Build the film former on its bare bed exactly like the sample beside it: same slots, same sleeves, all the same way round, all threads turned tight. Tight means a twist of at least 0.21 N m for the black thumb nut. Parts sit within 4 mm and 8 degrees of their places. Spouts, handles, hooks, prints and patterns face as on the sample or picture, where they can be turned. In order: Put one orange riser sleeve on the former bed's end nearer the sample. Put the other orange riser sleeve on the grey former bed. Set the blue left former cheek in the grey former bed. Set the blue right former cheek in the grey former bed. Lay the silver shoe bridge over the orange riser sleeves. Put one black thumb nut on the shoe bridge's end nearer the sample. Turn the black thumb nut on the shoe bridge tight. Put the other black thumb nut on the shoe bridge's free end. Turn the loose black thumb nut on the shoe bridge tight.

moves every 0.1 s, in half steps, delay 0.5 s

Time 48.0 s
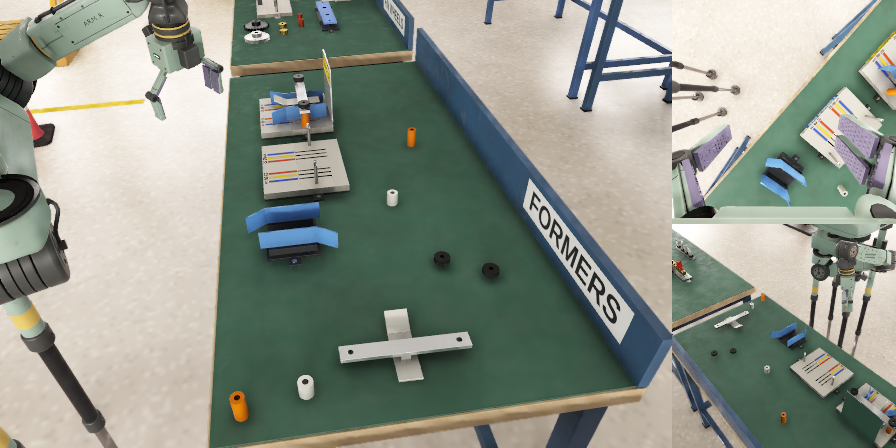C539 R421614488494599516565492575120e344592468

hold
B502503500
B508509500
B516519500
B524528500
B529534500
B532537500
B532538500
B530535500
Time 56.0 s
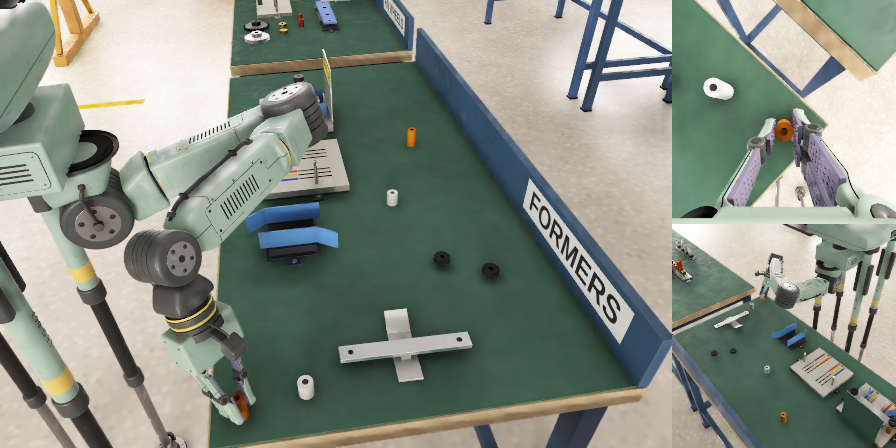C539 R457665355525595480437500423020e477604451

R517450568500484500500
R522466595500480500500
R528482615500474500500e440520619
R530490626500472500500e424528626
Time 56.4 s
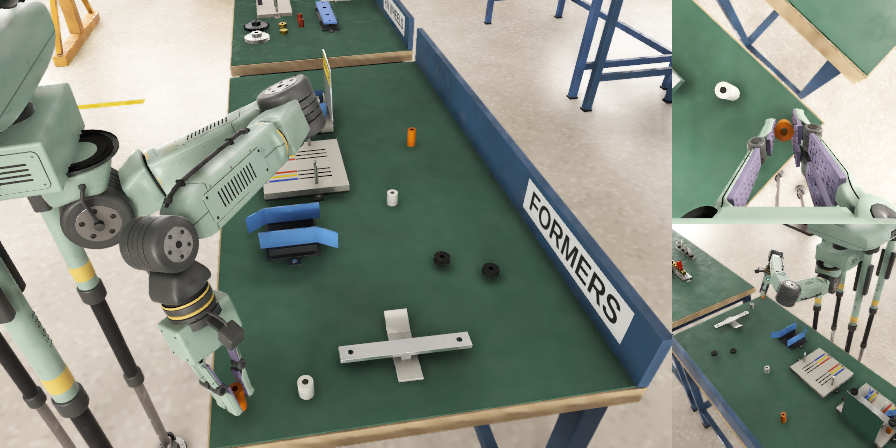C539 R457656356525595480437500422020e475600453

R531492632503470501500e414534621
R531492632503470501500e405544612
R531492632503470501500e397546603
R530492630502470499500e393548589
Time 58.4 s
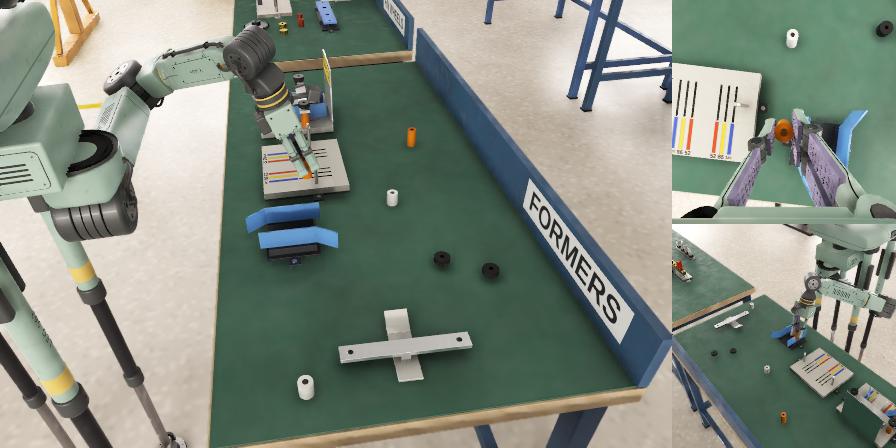C539 R477641481531595509530499405019e383616512

R499492626502470499500e499490498
R499496614502472499500e507492500
R500506593503478501500
R502516567503484501500
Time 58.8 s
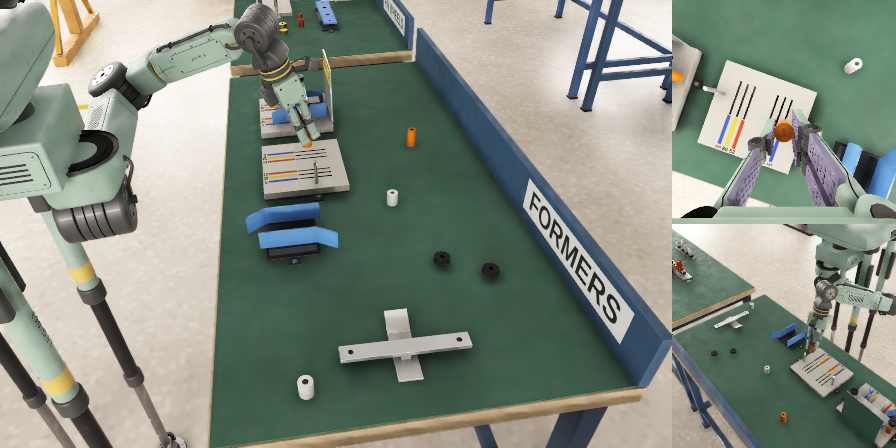C539 R476638509528595516551499414019e377616512

R502524541502490499500
R503526519
R502522506
R502512499
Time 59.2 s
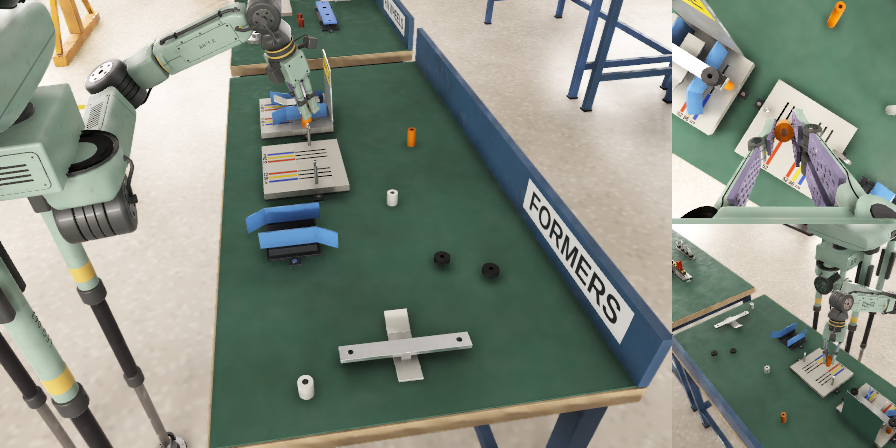C539 R475638532524595521566499425019e377615511

R502504499
hold
hold
hold
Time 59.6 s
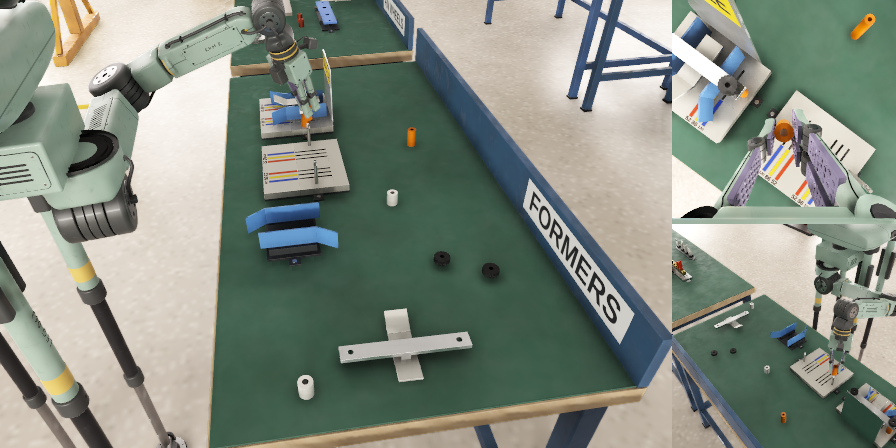C539 R475642538524595522570500428019e378618512

R499502498
R497506499499498503500
R497508499
R500510500499500503500
R500512500
R500514500
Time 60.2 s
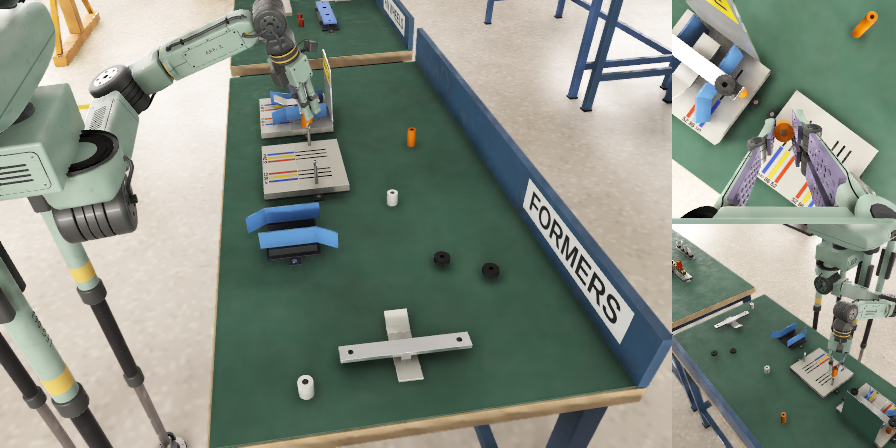C539 R476643538524595522570500428019e378618512

R499512498
R499512498
R500512500
R501512502e494498499
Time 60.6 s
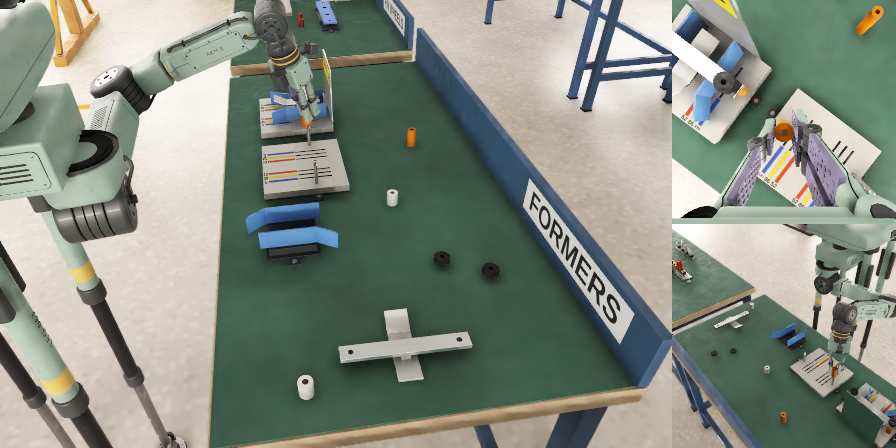C539 R475645538522595522570501428019e378619512

R500512500e494498499
R500510500
R500514500
R500514500
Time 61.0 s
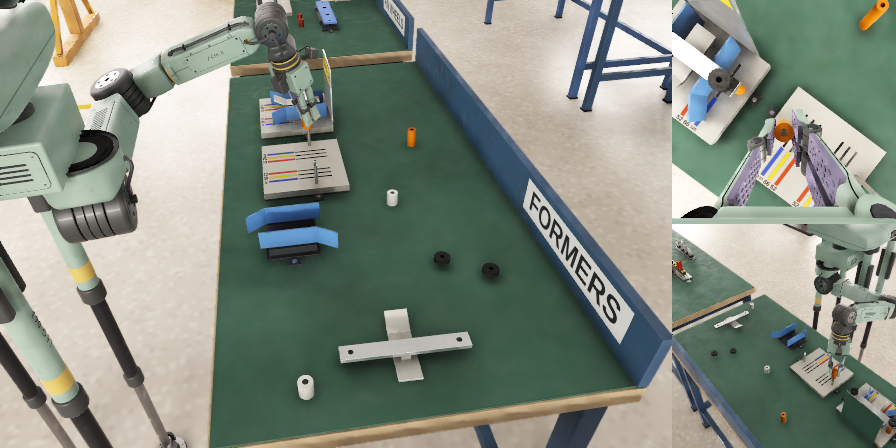C539 R475648538522595522570501428019e378620512

R500512500
R500510500
R500512500
R500512500
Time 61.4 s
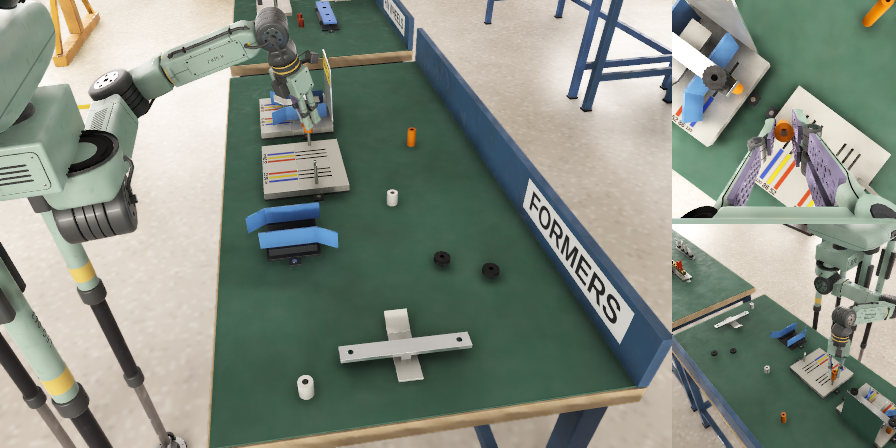C539 R475650538522595522570500428019e377621512

R500512500
R500512500
R500512500
R500512500
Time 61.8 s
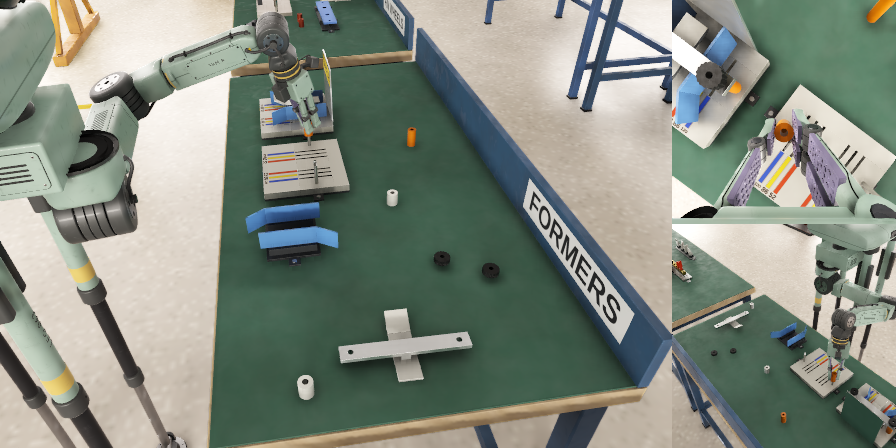C539 R475652538522595522570501428019e377622512

R500512500
R500512500
R500512500
R500512500
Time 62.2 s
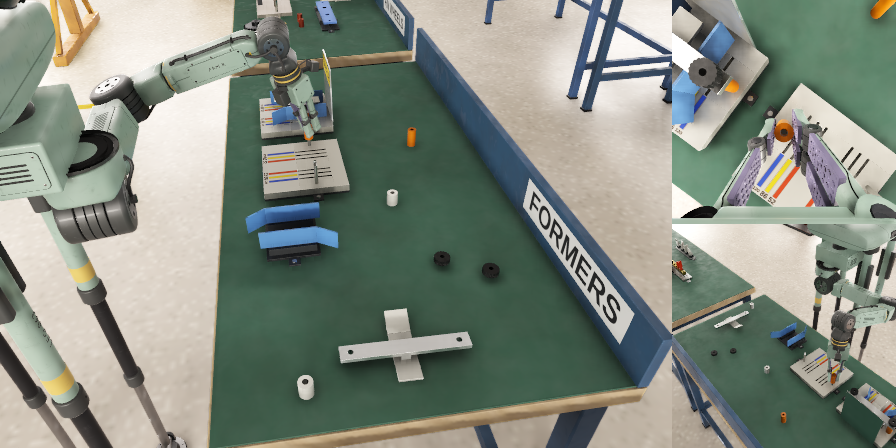C539 R475655538522595522570500428019e376624512

R500512500
R500510500
R500508500
hold
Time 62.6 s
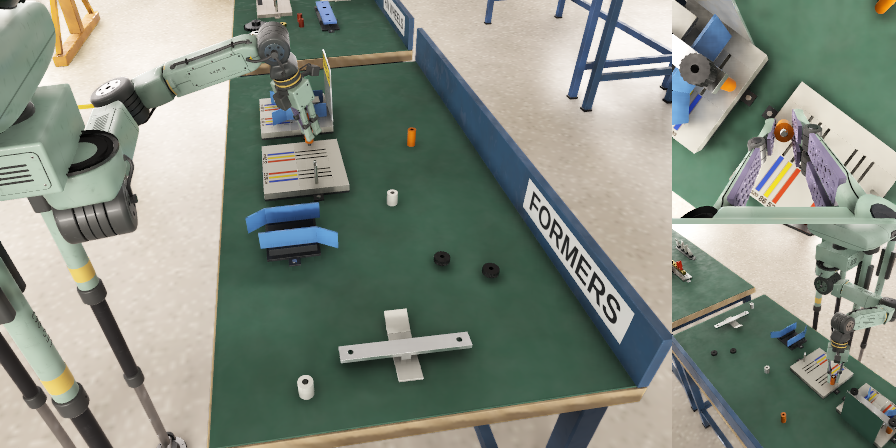C539 R475658538522595522570501428019e376625512

hold
R500502500500500500526
hold
hold
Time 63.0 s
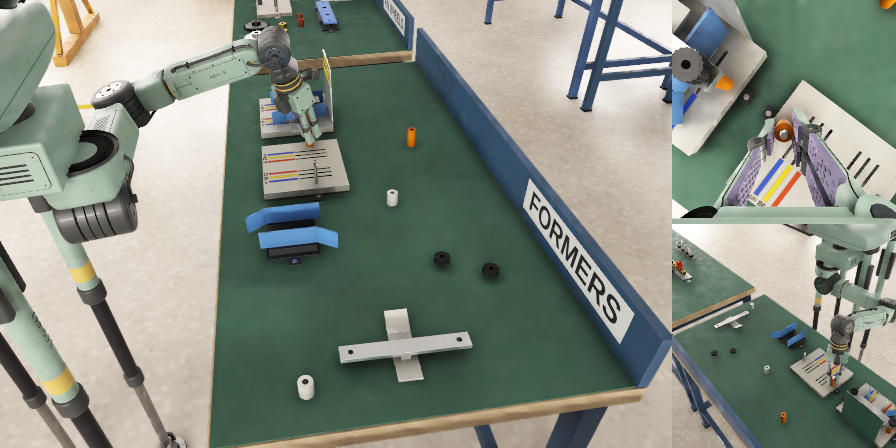C539 R475660538522595522570500428019e376626512

hold
hold
hold
R500498500
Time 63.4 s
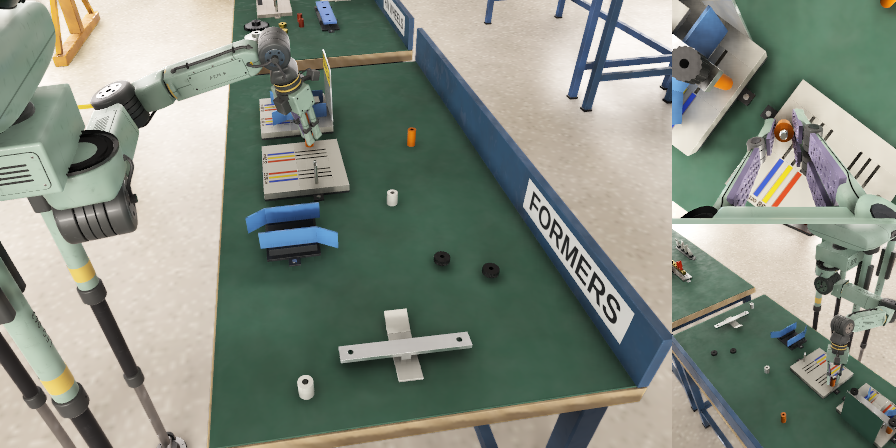C539 R475660538522595522570500428027e376627512

R500492500
R500484500
R503462501
R509444499e515464502
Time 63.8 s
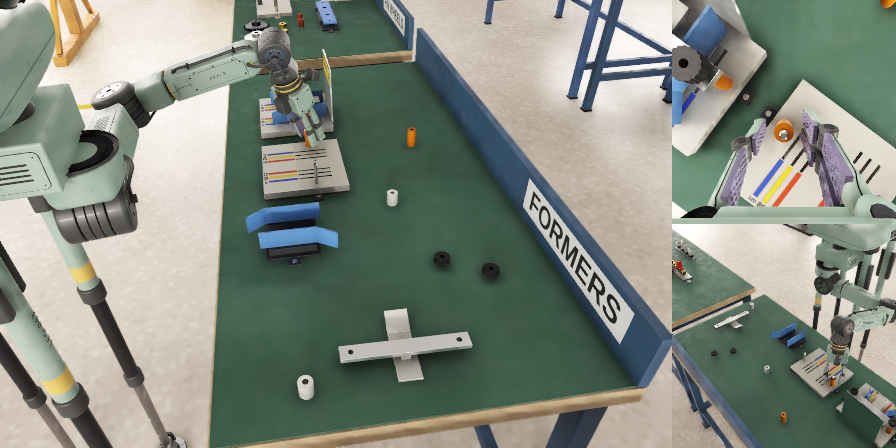C539 R475660538522595522570500428046e376627512

R529438498502500499500e533458503
R554448499503498498500e550462504
R584472499503498498500e581474505
R609488500504496495500e599480503
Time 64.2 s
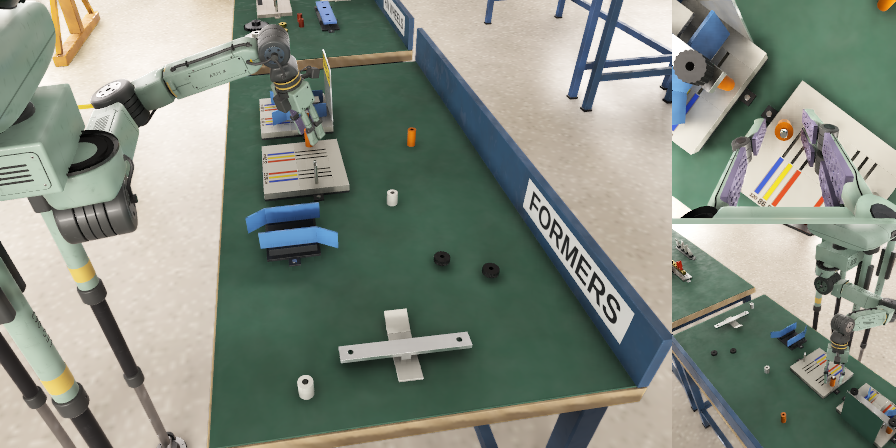C539 R475656538522595522570501428046e376625512

R624502497504496495500e608488498
R631506497506496494500e611492491
R635510497506498494500e615494484
R632510499507498493500
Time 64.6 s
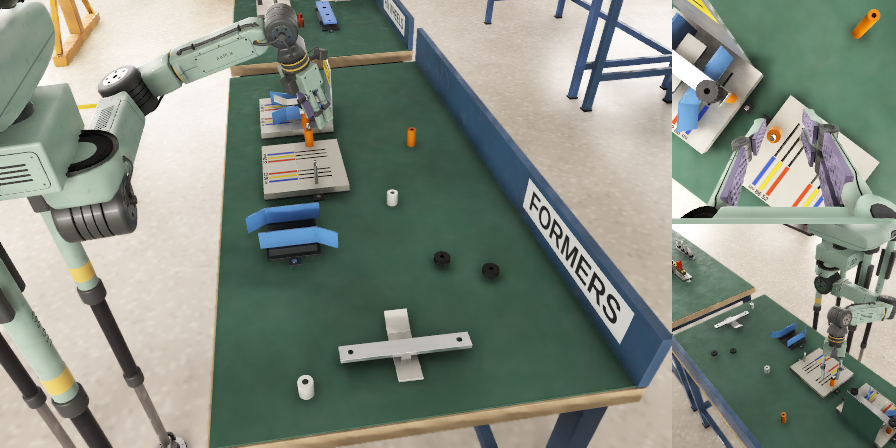C539 R483646538523595523570501429045e382619513

R619514500506496494500
R604520503506496494500
R580524506
R550522508
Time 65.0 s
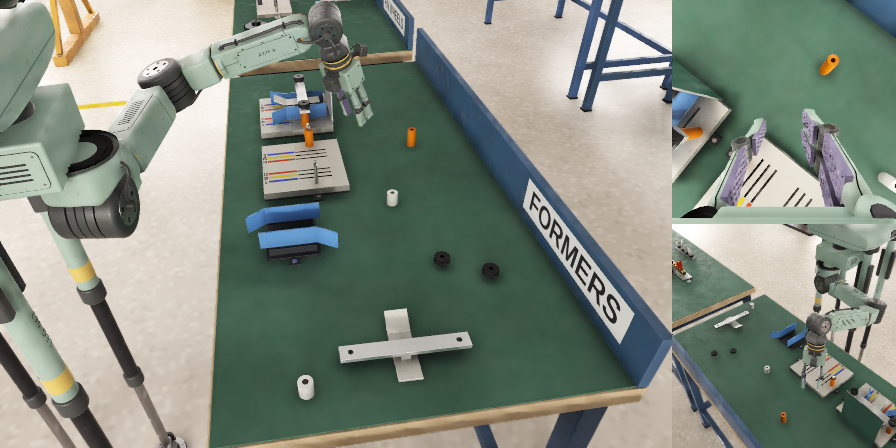C539 R511647538525593527572500431045e410615512

R528516506503500498500
R509512504
hold
hold
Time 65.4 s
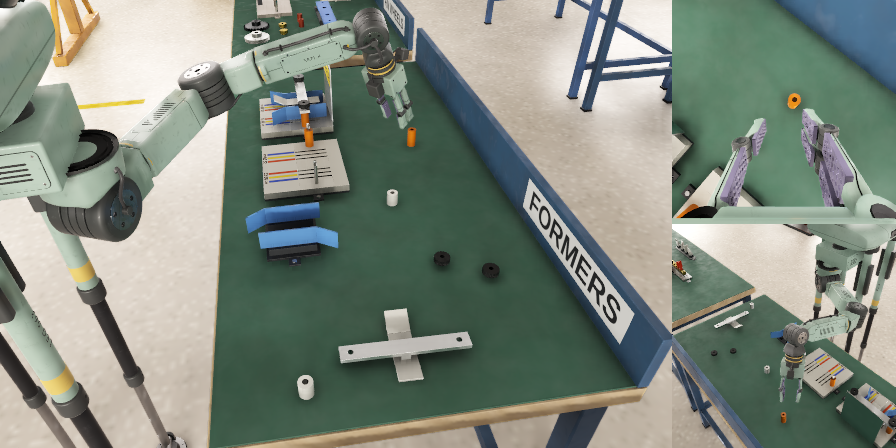C539 R533650538527592530574500432046e429616506

hold
R501504502499500498487
R502508503
R506520506
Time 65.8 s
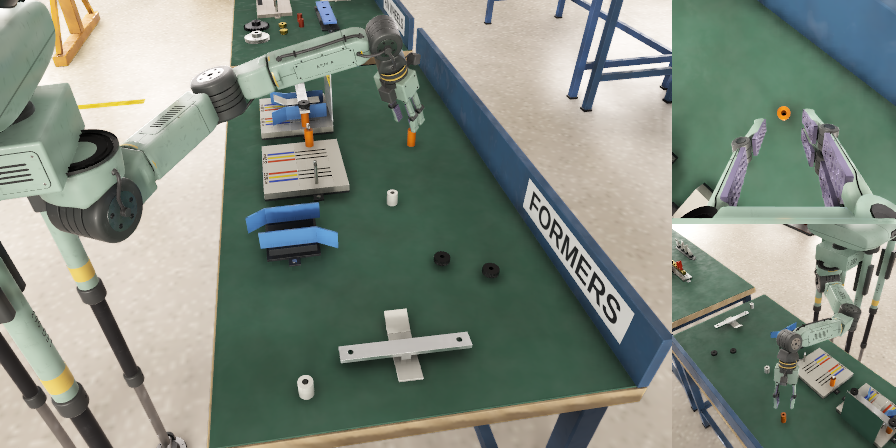C539 R536653539527591531574501432045e433617505

R510530508e508508497
R513540513e510510496
R512542516
R510538512
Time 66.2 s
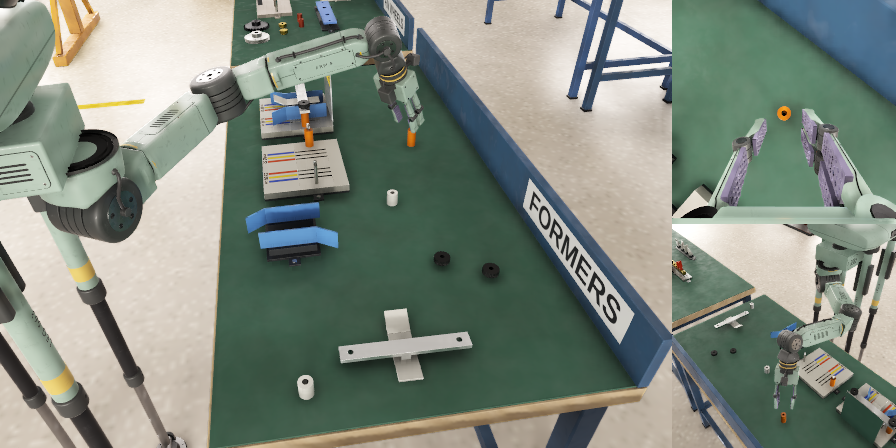C539 R536653539528591531574500432039e432618505

R509534511
R507520507
R502510503
hold
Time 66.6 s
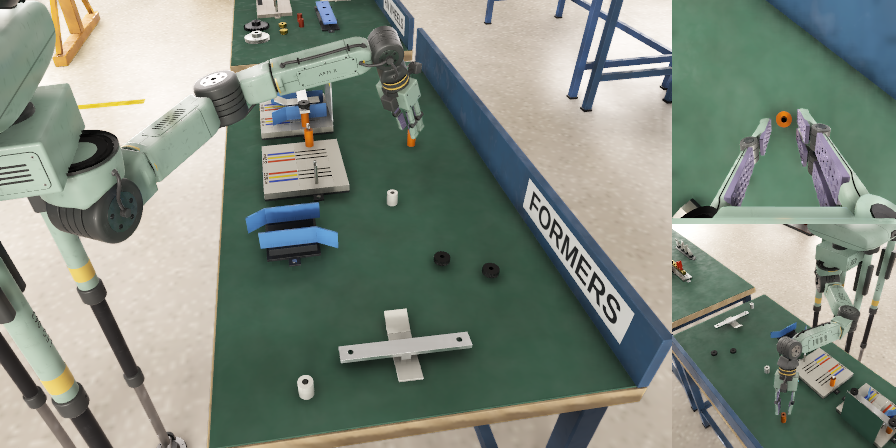C539 R538659541528591530574500432032e434620504

R500500500
hold
hold
R500500500500500500479
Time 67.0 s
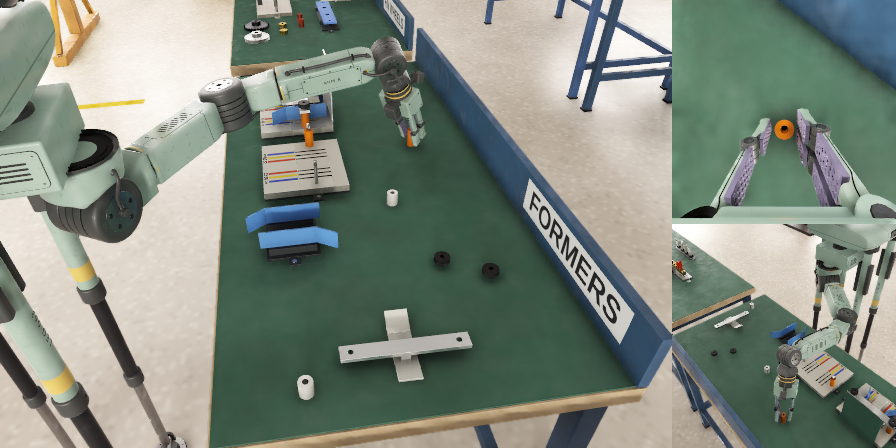C539 R540665543528591530574500432032e436623504

hold
hold
hold
hold
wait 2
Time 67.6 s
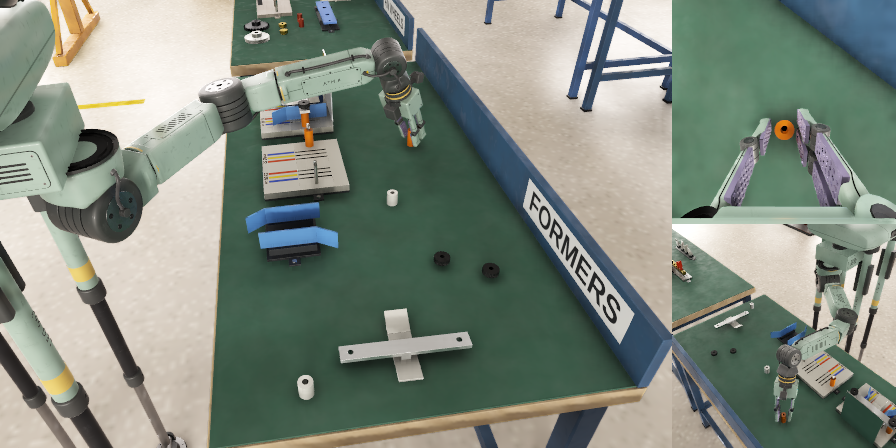C539 R540665543528591531574500432031e436623504

R500494500
R500484500
R499460498
R493440493
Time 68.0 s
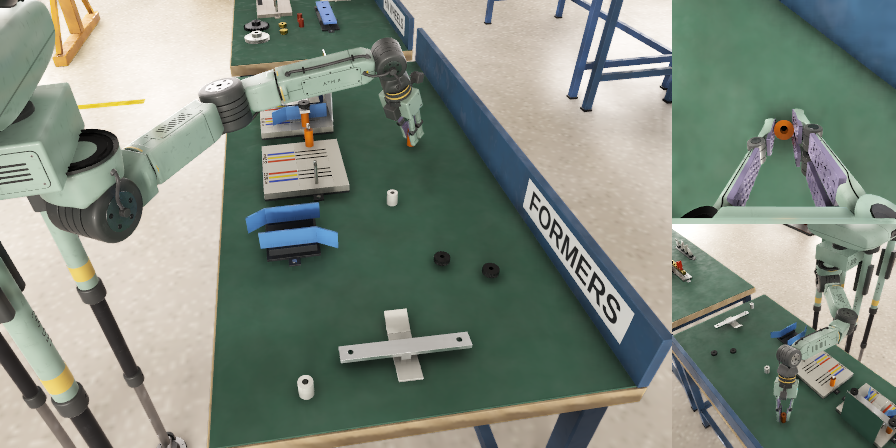C539 R540665543528591531574500432020e436623504

R477428482
R457436466
R433450447e433474528
R415464433498498501500e413480531
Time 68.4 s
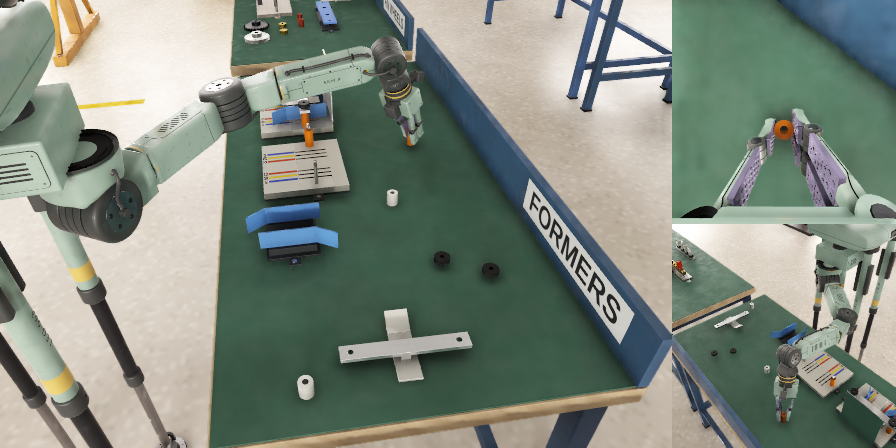C539 R540663543528591530574500432020e436622503

R401472423e405486530
R397476416497498502500e408488523
R396478414
R397476416497498502500
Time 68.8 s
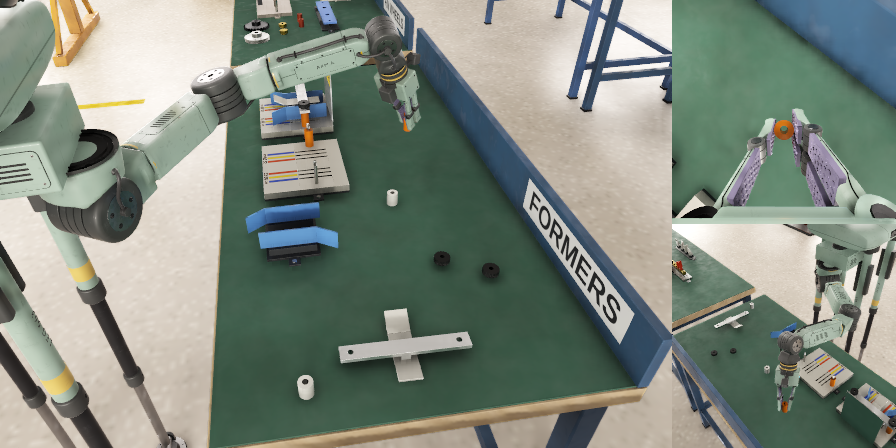C539 R534650538529591531574500432020e427616507

R395476417
R398478418e428486503
R406484422498498504500e435478499
R413490430e431460492
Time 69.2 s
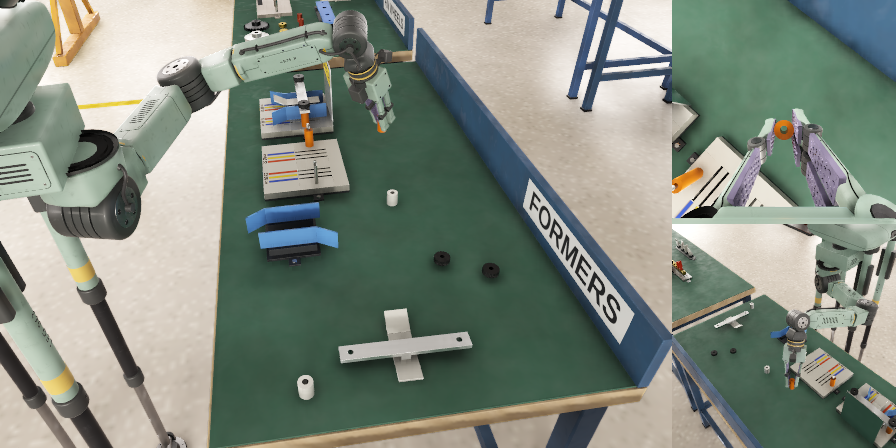C539 R514644522529590531575500433020e408613512

R433504447e444466490
R455514462498498501500
R475522480
R490524492
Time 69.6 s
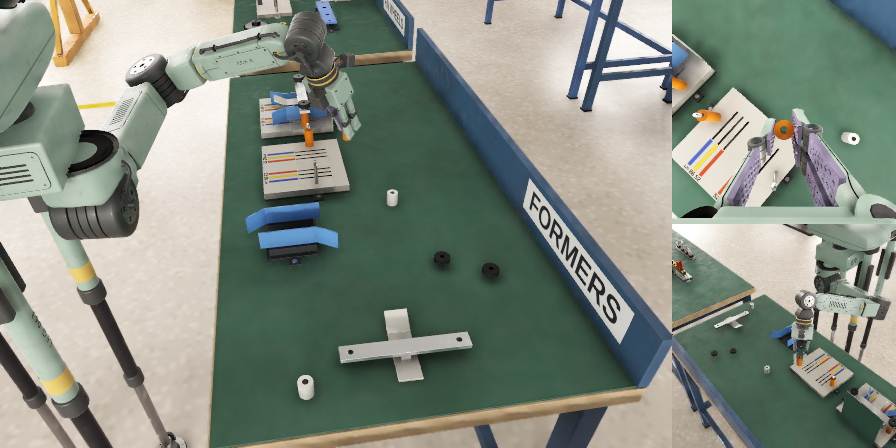C539 R494639505528591531575499434020e393611512

R498518497
R500510500
R500504500
hold
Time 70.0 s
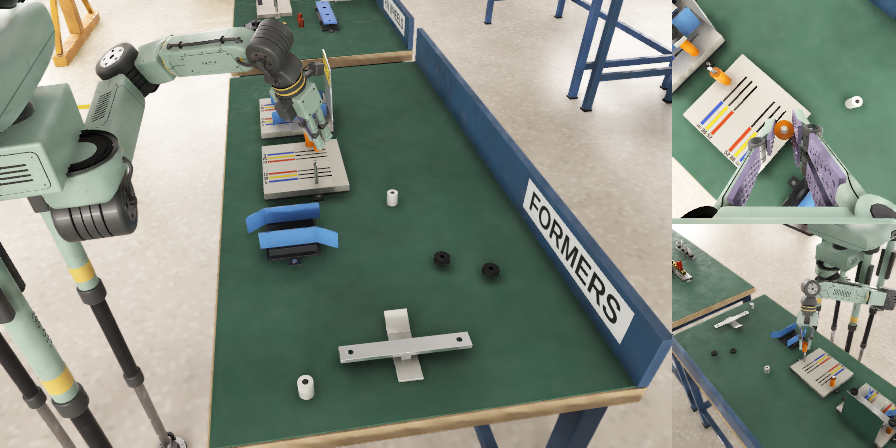C539 R482640495527591532576500435020e384607511

hold
hold
R500502500
R500504500
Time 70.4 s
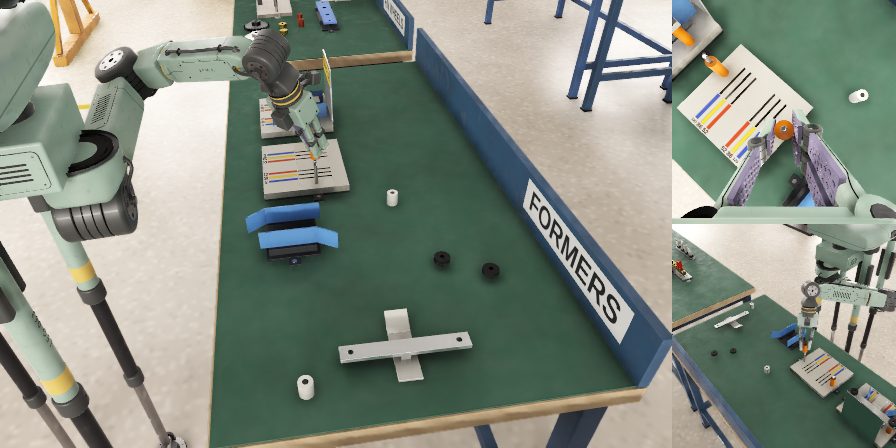C539 R481643495527591531576500435020e384609511

R499508498
R499510498
R499512498
R500512500
R500512500
